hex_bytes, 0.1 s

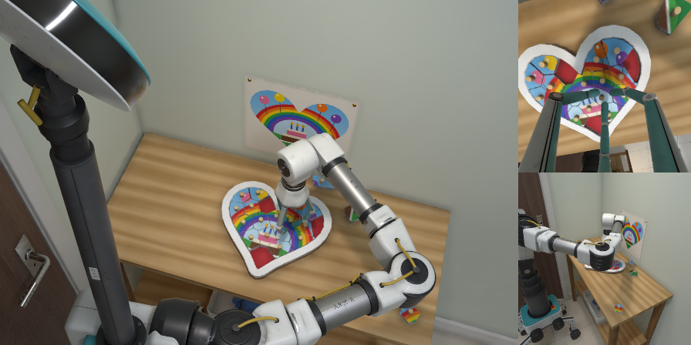R 106 1412 809, 0 100 0, 49 1 -87, 22, tips 0 -17 200, 15 8 200, -15 9 200. Base. Camera 1472, 2 82 57, 100 -2 0

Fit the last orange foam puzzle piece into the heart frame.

8829287FD800800800DF8800800800800800800800800800800800800
